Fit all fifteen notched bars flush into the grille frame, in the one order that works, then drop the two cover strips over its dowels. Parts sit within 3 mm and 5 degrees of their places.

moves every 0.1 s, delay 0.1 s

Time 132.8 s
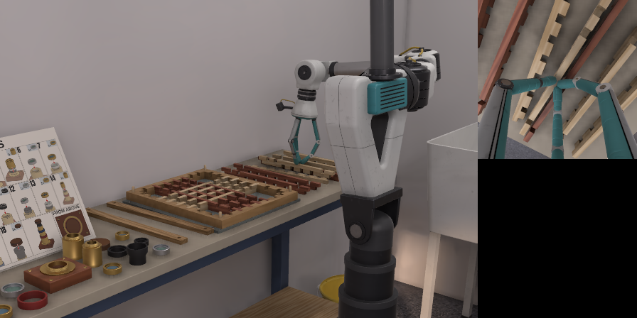C515 R545661842490599495563510577005t500492699i500506698m491506697e631577806

hold
R500502499
Rt500505498i497493497m501499500
R500500499t500497500i507498500m497501502
Rt500491501i514503501m494503503
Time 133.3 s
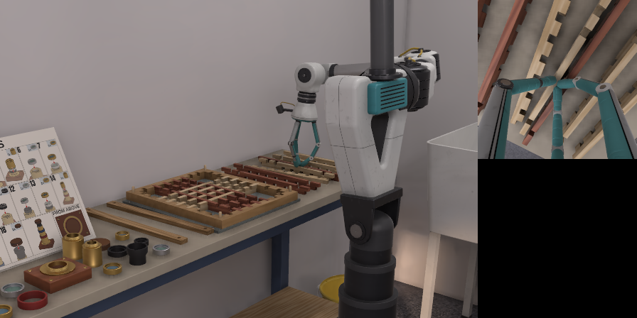C515 R545662843490599495563510577005t500491699i501505698m490506697e631578806

Rt500491501i515504502
Rt500492501m495504502
Rt500498500m496503501
Ri501500500
R500498498
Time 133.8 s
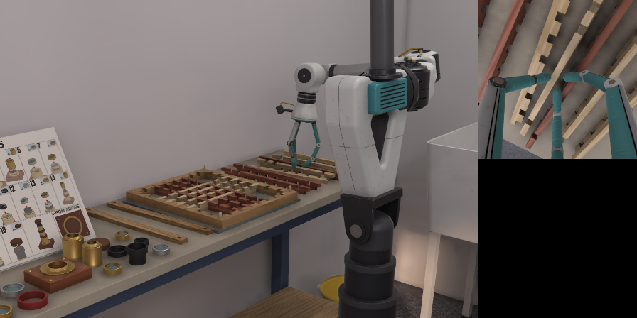C515 R545663843490599495563510577025t500481700i516509700m483509700e631578806

R500494498
R500491498m501500500
R500490498501500499500
R500492498501500497500
R500493498503501494500m501499500
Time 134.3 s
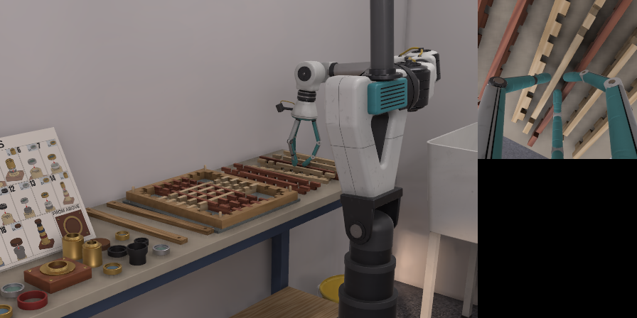C515 R545660842492600496563509577025t500481699i516509699m484510700e631577806

R499492497504501492500
R499492497504501493500
R500493498503501494500
hold
hold
